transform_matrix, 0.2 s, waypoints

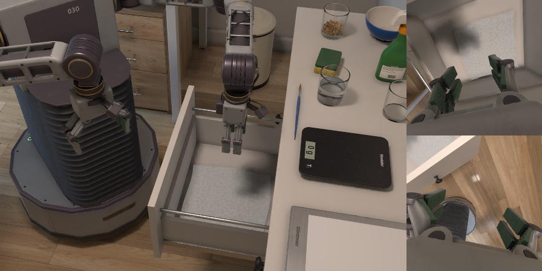R 576 -106 889, 0 0 -100, 0 -100 0, 112. L 671 227 775, 1 0 -100, 71 -71 1, 69. Camera 1404 -364 1739, -58 39 -71, 56 83 0
right matrix: 1.000 -0.001 -0.002 0.576 -0.001 -1.000 -0.001 -0.106 -0.002 0.001 -1.000 0.889; gripper: 0.112
left matrix: 0.708 0.707 0.006 0.671 0.707 -0.708 -0.004 0.227 0.002 0.007 -1.000 0.775; gripper: 0.069

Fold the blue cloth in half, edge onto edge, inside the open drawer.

right matrix: 1.000 -0.001 -0.001 0.576 -0.001 -1.000 -0.001 -0.106 -0.001 0.001 -1.000 0.889
left matrix: 0.703 0.711 0.004 0.662 0.711 -0.703 -0.004 0.234 0.000 0.006 -1.000 0.737; gripper: 0.040
